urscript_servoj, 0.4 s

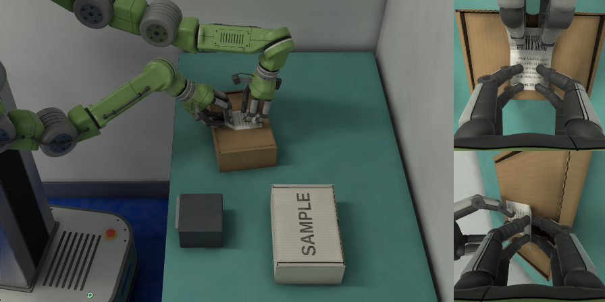R joints -42 -5 48 62 139 76 6, 570 140 97, 68 20 -71, -67 -21 -71, 0, tips 19 -4 146, 18 7 146, -18 6 147, -18 -5 146. L joints -2 58 6 29 135 134 60, 637 158 100, -23 -7 -97, -29 96 0, 19, tips 19 18 147, 18 -18 147, -18 -17 146, -18 18 146. Torso joints 710. Base. Camera 761 -1134 1355, -10 67 -74, 99 15 0
servoj([-0.7349, -0.0889, 0.8371, 1.0848, 2.4173, 1.3248, 0.1047]) # right
rq_move(255) # right
set_thumb([0.019, -0.004, 0.146]) # right
set_index([0.018, 0.007, 0.146]) # right
set_middle([-0.018, 0.006, 0.147]) # right
set_ring([-0.018, -0.005, 0.146]) # right
servoj([-0.0343, 1.0185, 0.0972, 0.4976, 2.3586, 2.3407, 1.0438]) # left
rq_move(216) # left
set_thumb([0.019, 0.018, 0.147]) # left
set_index([0.018, -0.018, 0.147]) # left
set_middle([-0.018, -0.017, 0.146]) # left
set_ring([-0.018, 0.018, 0.146]) # left
set_torso([0.710])
set_base([0.000, 0.000, 0.0000])

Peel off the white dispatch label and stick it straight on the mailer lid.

servoj([-0.7323, -0.0844, 0.8350, 1.0806, 2.4185, 1.3230, 0.1014]) # right
rq_move(254) # right
set_thumb([0.019, 0.012, 0.138]) # right
set_index([0.018, -0.014, 0.135]) # right
set_middle([-0.018, -0.017, 0.134]) # right
set_ring([-0.018, 0.013, 0.137]) # right
servoj([-0.0322, 1.0517, 0.0503, 0.4752, 2.3860, 2.2996, 1.0642]) # left
rq_move(215) # left
set_thumb([0.019, 0.018, 0.146]) # left
set_index([0.018, -0.017, 0.147]) # left
set_middle([-0.018, -0.020, 0.148]) # left
set_ring([-0.018, 0.018, 0.147]) # left
set_base([0.000, 0.000, -0.0004])
